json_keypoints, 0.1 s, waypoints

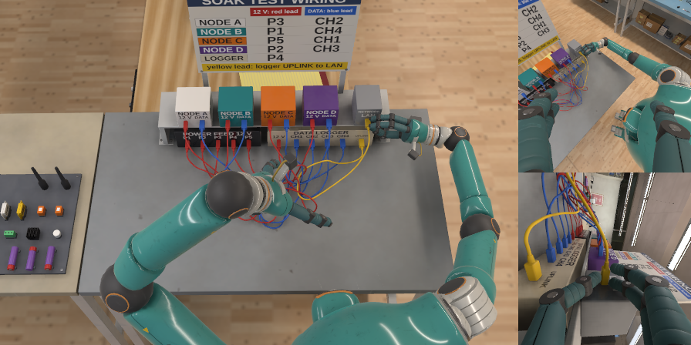R 607 -362 995, 50 86 11, -19 -2 98, 11, tips 0 -13 144, 12 16 146, -12 13 146. L 296 29 1414, 19 -60 -78, -95 -30 0, 126, tips 0 75 145, 12 -74 147, -12 -74 147. Base. Camera -186 288 2433, 47 -18 -86, -39 -92 -2
{"right": {"points": [546.8, -464.9, 981.7, 610.3, -361.9, 980.3, 604.3, -362.4, 1010.5], "thumb": [0.0, -13.3, 143.5], "index": [11.5, 15.9, 146.2], "middle": [-11.5, 13.3, 146.2]}, "left": {"points": [272.7, 101.1, 1506.9, 226.2, 6.8, 1413.7, 365.4, 51.1, 1414.0], "thumb": [0.0, 75.1, 145.4], "index": [11.5, -74.0, 146.6], "middle": [-11.5, -74.0, 146.6]}, "base": [0.0, 0.0, 0.000]}

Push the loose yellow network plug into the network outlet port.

{"right": {"points": [529.7, -479.4, 981.8, 595.3, -376.3, 970.1, 585.3, -377.2, 1020.8], "thumb": [0.0, -26.9, 144.5], "index": [11.5, 27.9, 146.1], "middle": [-11.5, 27.4, 146.2]}, "left": {"points": [271.9, 100.6, 1506.9, 225.6, 6.4, 1413.5, 364.6, 51.2, 1413.6]}, "base": [-0.5, -0.3, 0.000]}
